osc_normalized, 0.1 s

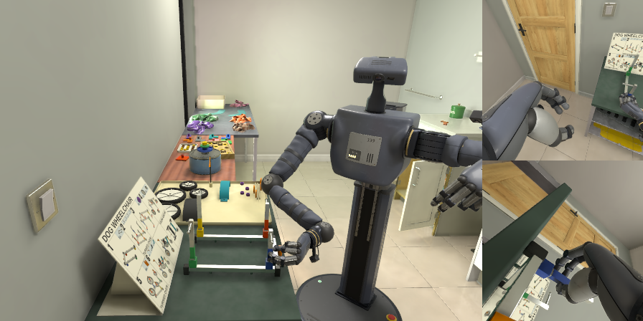R 596 -78 885, 67 -74 1, 74 67 -1, 13, tips 9 33 124, 29 61 125, 6 61 125, -10 43 56, -22 42 51. L 511 330 1186, -5 -50 -87, -100 9 0, 28, tips 15 -25 125, 24 -69 126, 6 -68 125, -10 -40 66, -21 -39 59. Base. Camera 1316 400 1523, -71 -61 -35, -65 76 1

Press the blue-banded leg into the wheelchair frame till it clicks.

[0.000, 0.000, 0.000, 0.000, 0.000, 0.000, 0.63, 0.002, -0.006, 0.000, 0.000, 0.007, 0.001, -0.001, 0.007, 0.001, 0.000, 0.000, 0.000, 0.000, 0.000, 0.000, 0.000, 0.000, 0.000, 0.000, 0.000, 0.000, 0.41, 0.000, 0.000, 0.000, 0.000, 0.000, 0.000, 0.000, 0.000, 0.000, 0.000, 0.000, 0.000, 0.000, 0.000, 0.000, 0.000, 0.000, 0.000]
